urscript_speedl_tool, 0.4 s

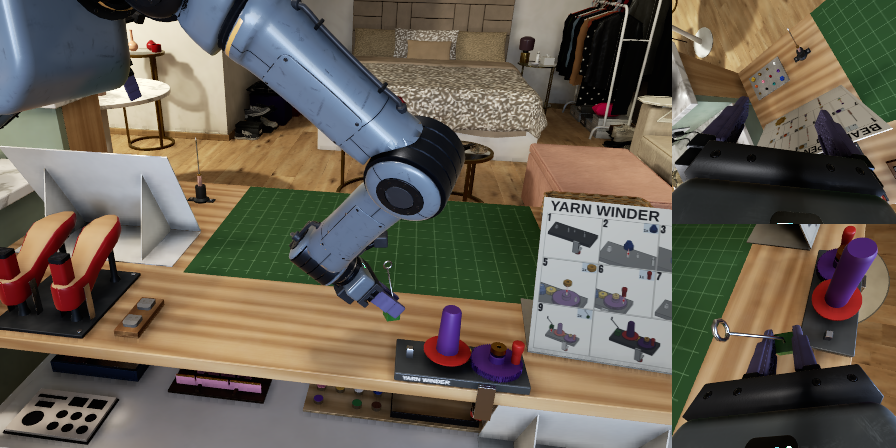R 119 575 859, 71 68 17, 23 0 -97, 25. L -497 251 1296, 0 83 56, 62 45 -65, 94. Base. Camera 661, 1 43 90, 100 -2 0

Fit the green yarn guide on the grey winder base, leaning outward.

speedl(in_tool([0.022, 0.047, -0.003, 0.54, -0.01, -0.51]), a=5) # right
rq_move(255) # right
speedl(in_tool([0.000, 0.000, 0.000, 0.00, 0.00, 0.00]), a=5) # left
rq_move(0) # left
set_base([0.000, 0.000, 0.000])
